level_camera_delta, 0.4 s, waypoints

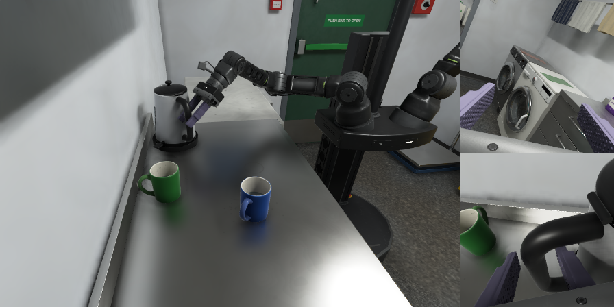R -146 372 796, -61 63 -48, -59 4 81, 48. L 975 330 629, -37 7 -93, -90 -28 33, 110. Camera 513, 1 53 85, 100 -1 0

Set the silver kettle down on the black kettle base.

R517484517498500499500 L500500500500500500500
